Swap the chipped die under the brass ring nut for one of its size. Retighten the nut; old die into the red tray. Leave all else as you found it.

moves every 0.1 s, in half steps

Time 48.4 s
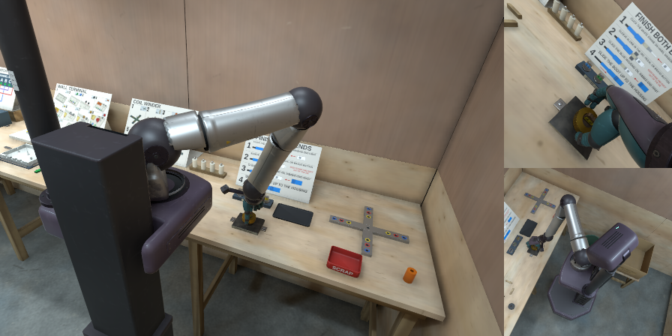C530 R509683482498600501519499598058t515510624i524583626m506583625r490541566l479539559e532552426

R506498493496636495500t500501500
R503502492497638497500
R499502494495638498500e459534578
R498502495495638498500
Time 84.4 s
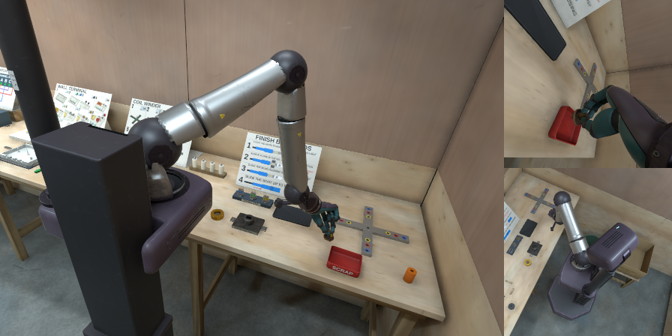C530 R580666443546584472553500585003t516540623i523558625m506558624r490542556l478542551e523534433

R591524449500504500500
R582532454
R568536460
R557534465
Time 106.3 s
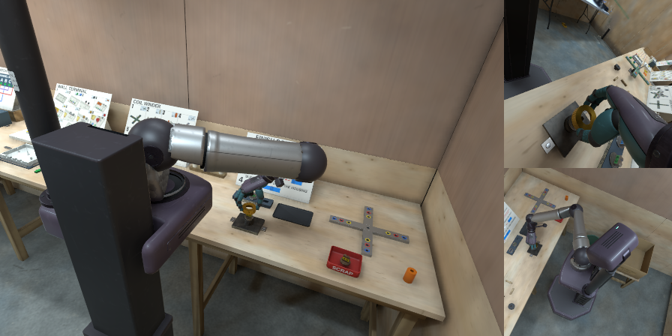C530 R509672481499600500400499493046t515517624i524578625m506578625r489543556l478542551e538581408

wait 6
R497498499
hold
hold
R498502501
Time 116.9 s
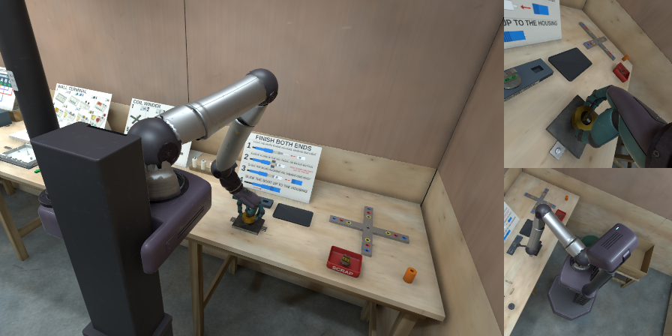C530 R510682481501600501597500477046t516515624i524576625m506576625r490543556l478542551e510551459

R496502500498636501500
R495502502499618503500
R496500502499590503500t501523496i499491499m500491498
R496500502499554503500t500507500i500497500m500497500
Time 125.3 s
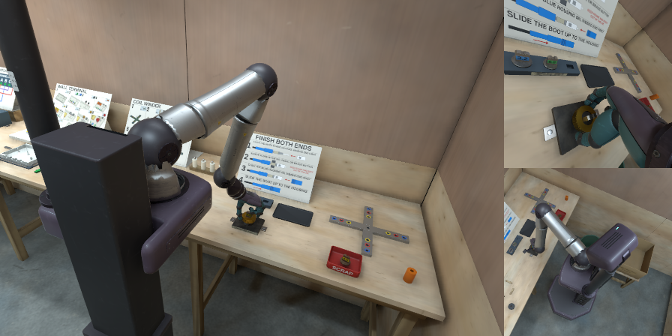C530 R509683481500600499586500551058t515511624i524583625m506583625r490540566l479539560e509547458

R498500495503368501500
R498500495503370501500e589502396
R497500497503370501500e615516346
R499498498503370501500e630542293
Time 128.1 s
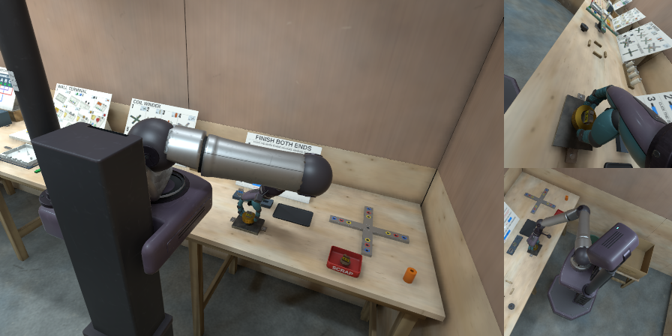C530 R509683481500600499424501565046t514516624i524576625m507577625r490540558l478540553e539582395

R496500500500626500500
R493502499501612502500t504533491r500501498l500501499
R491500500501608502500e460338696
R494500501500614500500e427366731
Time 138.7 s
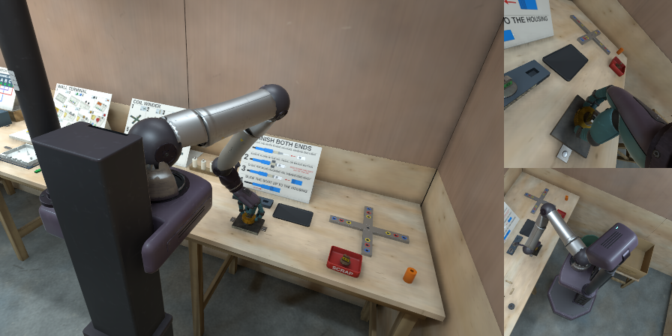C530 R510683482501600500597500476043t521519624i524575625m505578625r490543556l478542551e518559452

R495500489500502500500t501500500i500501500m500501500
Rt500498500i500503500m500503500
R494500492498502501500t499496500i500504500m500504500
Rt496492500i499505500m500506500r500499502l500499501
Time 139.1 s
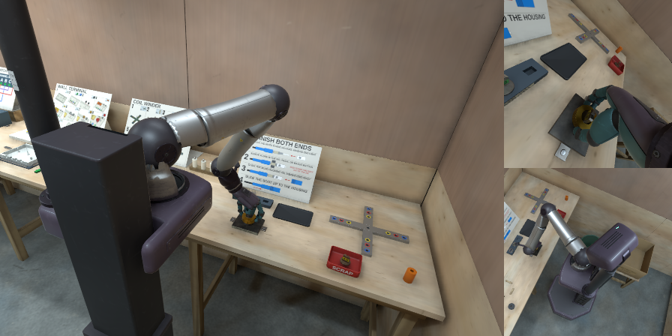C530 R509684481500600500597500474050t522515624i524580625m505582625r490543556l478542551e518559452

Rt494493500i499505500m501503500r500500504l501498505
Rt495497500m501499500r500499504l500499504
Rt496498500i500503500m501500500r500498506l500499503
R501494497t498493500i500507500m501507500r500498505l500500502
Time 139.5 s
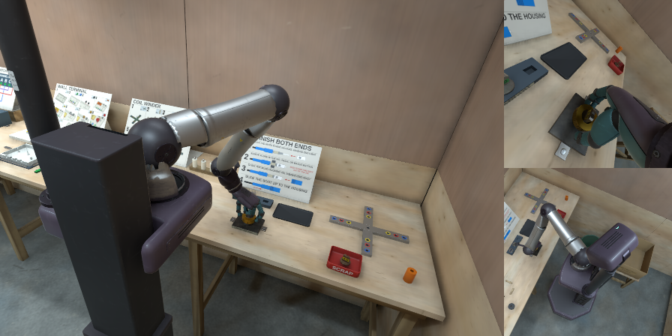C530 R509684481500600499597500474059t516510624i523585625m506583625r490541562l478540555e518559452

R501488497r500499504
R501472497l501500502
R499458498502500499500r500500502
R497446493507498497500l500500502
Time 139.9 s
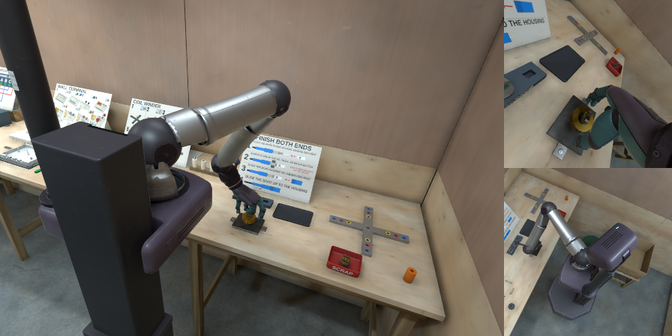C530 R509679481500600500597500474072t515503624i523590625m507590625r490540566l479540558e518556451

R494440483511494491500l500500502
R492440468522490481500
R489442457531486471500e491468500
R487448447541482464500e491492509
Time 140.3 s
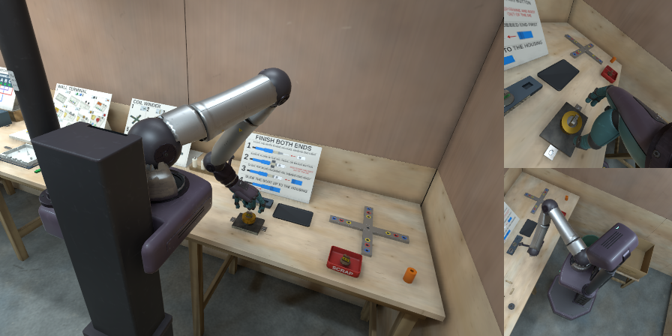C530 R508669476512598513598491480072t515503624i523590625m507591625r490540566l478540559e517548450

R484452441545478460500
R484456441548478461500
R484462446545480464500
R488472459536484473500
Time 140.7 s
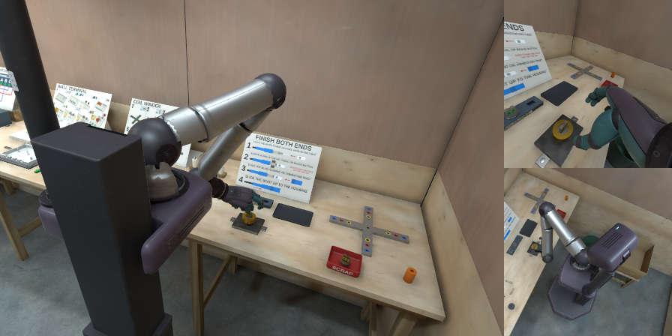C530 R507661468529587541596474487072t515503624i523590625m507591625r490540566l478540559e515552454

R492482473522490481500
R495490485513494490500
R498494490507498492500
R498496492
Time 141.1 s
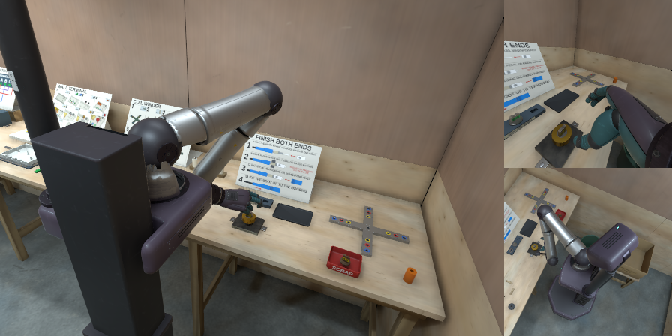C530 R506659466533581549594468489072t515503624i523590625m507591625r490540566l478540559e513558457

hold
R501498497502500499500
hold
hold
hold
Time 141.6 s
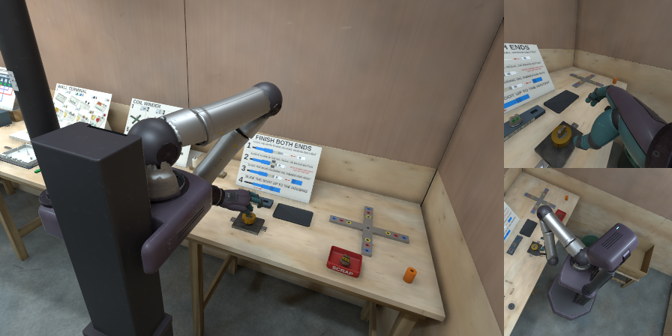C530 R506659466534580549594468488072t515503624i523590625m507591625r490540566l478540559e513559457

hold
hold
R501500497
hold
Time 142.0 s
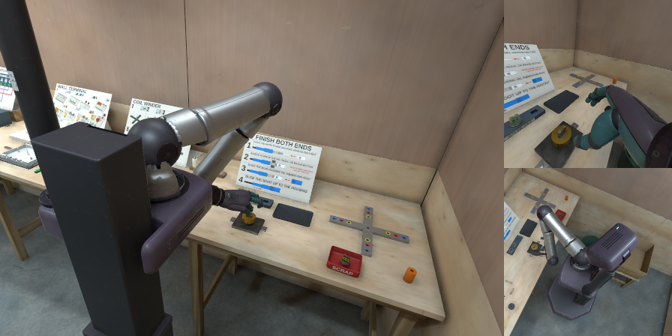C530 R506659466534580549594468488072t515503624i523590625m507591625r490540566l478540559e513559457

hold
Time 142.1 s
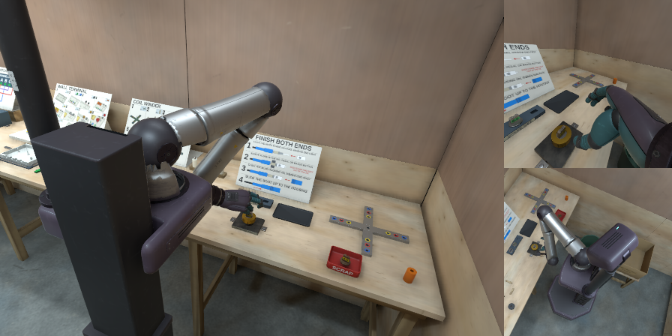C530 R506659466534580549594468488072t515503624i523590625m507591625r490540566l478540559e513559457

hold
hold
hold
hold
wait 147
done
